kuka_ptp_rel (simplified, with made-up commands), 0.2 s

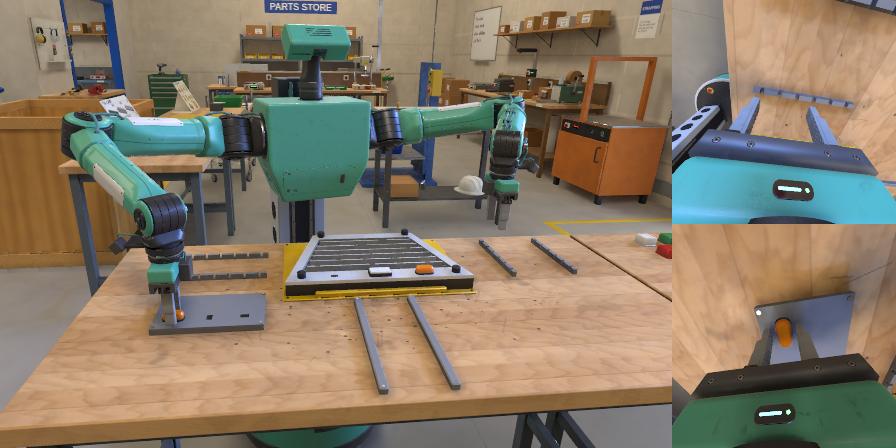R joints 108 65 -121 94 -83 75 -50, 584 -463 22, 0 0 -100, -97 23 0, 35. L joints 118 71 -120 117 96 -83 -62, 490 388 88, 0 0 -100, 97 -26 0, 70. Torso joints 585. Base. Camera 1454 -451 509, -88 34 -34, 35 94 1

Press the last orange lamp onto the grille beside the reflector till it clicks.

R: PTP_REL {A1 -0.07, A2 -0.04, A3 0.01, A4 -0.13, A5 0.08, A6 0.05, A7 0.42}
R: GRIP(9.7)
